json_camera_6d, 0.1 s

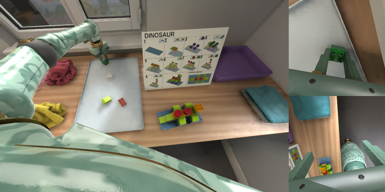R 558 10 167, 0 49 87, 24 85 -47, 110. L -281 -251 688, 1 48 88, 55 -74 40, 31. Base. Camera 507, 0 -49 -87
{"right": {"position": [0.558, 0.010, 0.167], "rotation": [0.970, -0.215, 0.115, 0.244, 0.847, -0.471], "gripper": 0.110}, "left": {"position": [-0.281, -0.251, 0.688], "rotation": [-0.838, -0.475, 0.268, 0.546, -0.738, 0.396], "gripper": 0.031}, "base": [0.000, 0.000, 0.000]}

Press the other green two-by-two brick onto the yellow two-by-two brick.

{"right": {"position": [0.558, 0.010, 0.167], "rotation": [0.970, -0.216, 0.115, 0.244, 0.847, -0.471], "gripper": 0.110}, "left": {"position": [-0.281, -0.253, 0.686], "rotation": [-0.838, -0.476, 0.268, 0.546, -0.738, 0.396], "gripper": 0.001}, "base": [0.000, 0.000, 0.000]}
